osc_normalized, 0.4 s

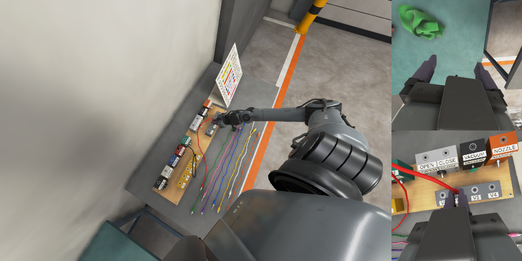R 390 -422 118, 54 16 -83, 28 -96 0, 12. L 166 627 223, 0 0 -100, 0 -100 0, 94. Base. Head -45 68. Camera 200 -40 975, 26 -26 -93, -71 -71 0

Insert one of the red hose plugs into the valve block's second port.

[0.003, 0.000, -0.093, 0.010, -0.010, -0.001, 0.99, 0.000, 0.000, 0.000, 0.000, 0.000, 0.000, -1.00, 0.000, 0.000, 0.000, 0.000, 0.000]
